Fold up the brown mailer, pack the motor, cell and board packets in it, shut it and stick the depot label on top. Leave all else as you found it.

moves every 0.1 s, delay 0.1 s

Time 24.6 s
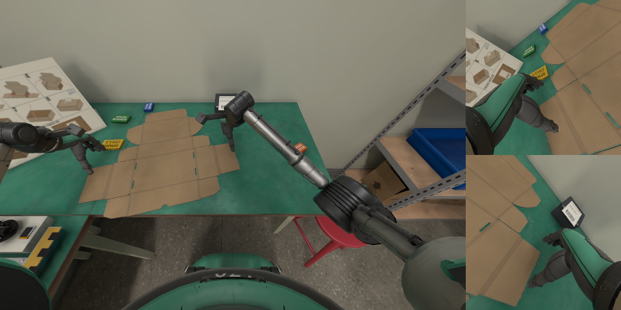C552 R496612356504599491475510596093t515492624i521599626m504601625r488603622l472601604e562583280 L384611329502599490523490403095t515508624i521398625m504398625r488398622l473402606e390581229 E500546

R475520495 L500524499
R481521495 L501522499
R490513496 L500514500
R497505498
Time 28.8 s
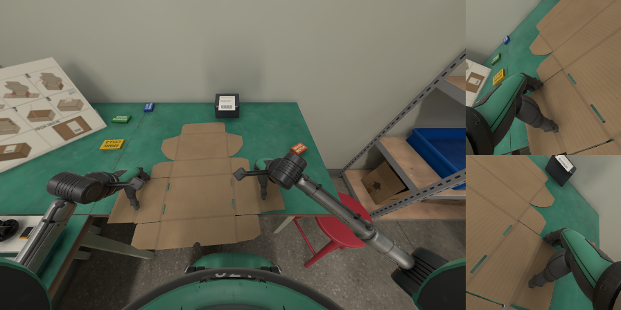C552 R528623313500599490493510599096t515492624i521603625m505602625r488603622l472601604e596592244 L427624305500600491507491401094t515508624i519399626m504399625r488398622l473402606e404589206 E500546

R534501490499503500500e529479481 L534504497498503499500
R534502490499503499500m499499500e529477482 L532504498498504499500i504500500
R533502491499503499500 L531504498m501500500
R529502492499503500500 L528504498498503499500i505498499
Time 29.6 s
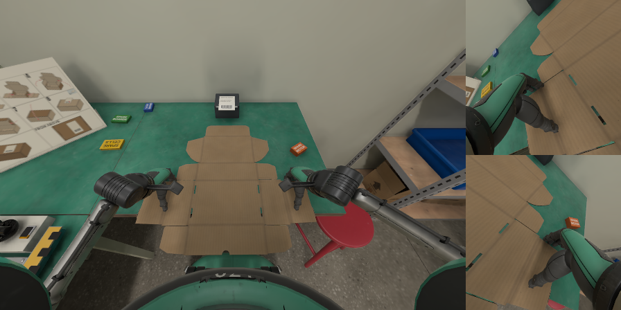C552 R552622305500599490500510599095t515492624i521602625m504602625r488603622l472601604e617574229 L449623304500600491501491400093t515508624i520401626m505399626r488398622l473402605e410595212 E500546

R504502499 L506504499i505495497
Li505494497
Li505493496m500500499
Li504496498
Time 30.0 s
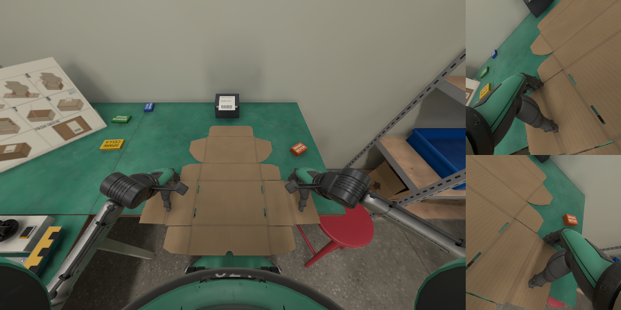C552 R555622304500599490500510599095t515492624i521602625m504602625r488603622l472601604e619571227 L452623304500600491501491400095t515508624i521398625m504398625r488398622l473402605e411596213 E500546

Li503496499m500501500
R501501501 L502502500i503497500
R501495502 L501497501i502498501
R501488503 L500490503m499503501
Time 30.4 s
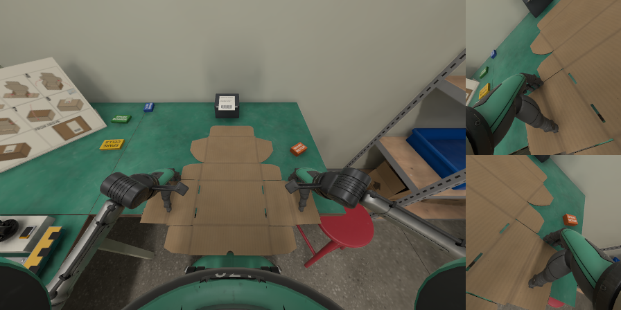C552 R555622304500599489500511599095t515492624i521602625m503602626r488603622l472601604e619571227 L452623304500600491500491400096t515508624i523397624m505396624r488398622l473401605e411596213 E500546

R500483504m501500500 L498484504i501500501
R500483503 L497483503i498502501m500501500
R500489502m501501499 L498489502i497503501m500499500
R500496501 L499495501
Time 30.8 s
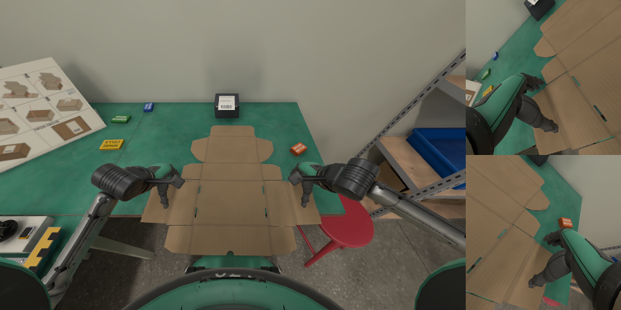C552 R555616306500599489500511599095t515492624i521602625m504601626r488603622l472601604e619570229 L451617305500599490500490401095t515508624i523396625m504399625r488398622l473401605e410596217 E500546

Rm500501500
hold
hold
B492501500
B477502500
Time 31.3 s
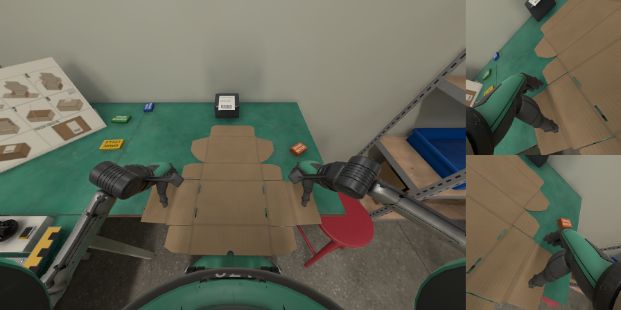C552 R555615306500599489500511599095t515492624i521602625m504602625r488603622l472601604e619570229 L451617305500599489499489401095t515508624i521398625m504398625r488398622l473401605e410596217 E500546

B462503500
B454503499
B455503499
B464503500
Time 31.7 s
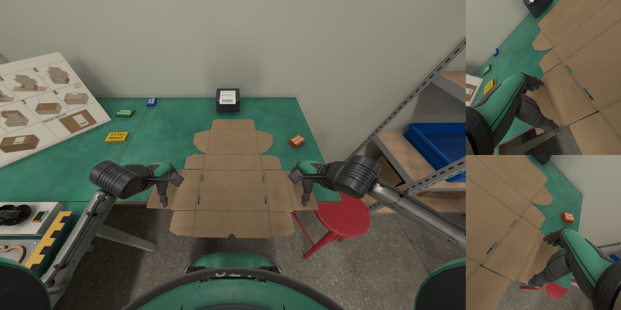C552 R555615306500599489500511599095t515492624i521602625m504602625r488603622l472601604e619570229 L451617305500599489499489401095t515508624i521398625m504398625r488398622l473401605e410596217 E500546

B481502500
hold
hold
hold
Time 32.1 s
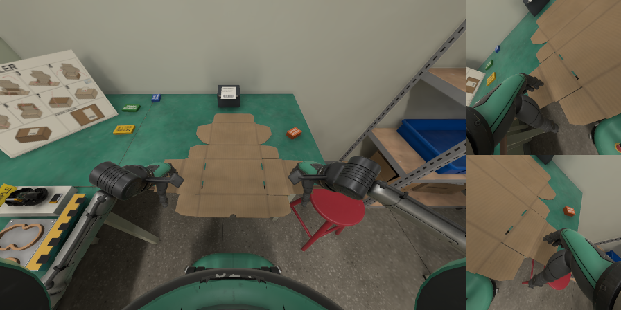C552 R555615306500599490500510599095t515492624i521602625m504602625r488603622l472601604e619570231 L451617306500600490499490400095t515508624i521398625m504398625r488398622l473401605e411596219 E500546

hold
hold
hold
hold
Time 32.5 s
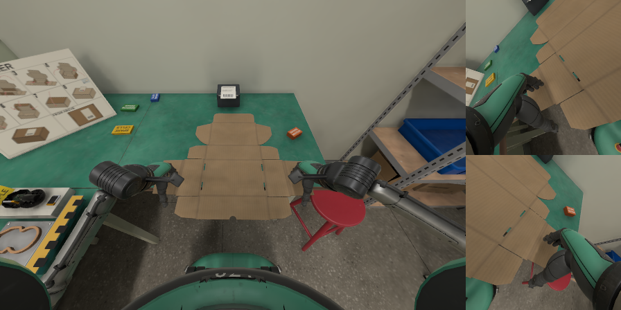C552 R555615306500599489500511599095t515492624i521602625m504602625r488603622l472601604e619570230 L451617305500599490499490401095t515508624i521398625m504398625r488398622l473401605e410596218 E500546

hold
R500500500
hold
R500497504 L500495507
